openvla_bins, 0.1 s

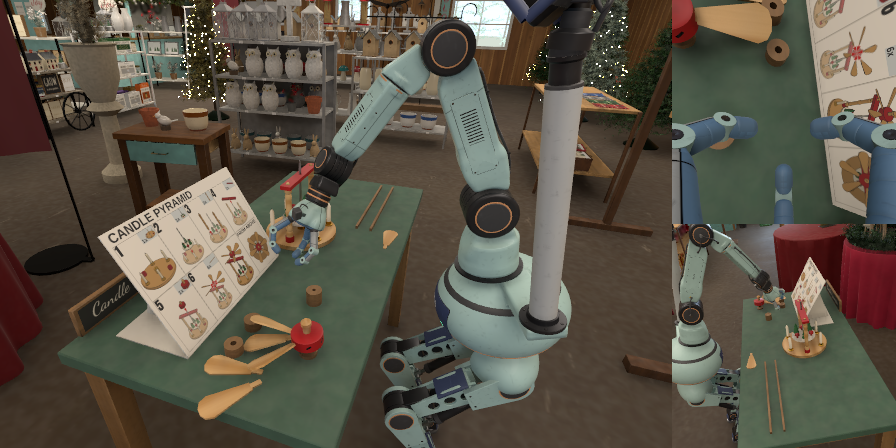R -115 82 928, -44 90 8, -63 -37 69, 54, tips 0 -35 136, 30 17 136, -30 17 136. Base. Camera 624, 2 -88 -47

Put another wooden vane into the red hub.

134 119 144 129 134 132 96 128 128 128 128 128 128 128 128 128 128 128 128
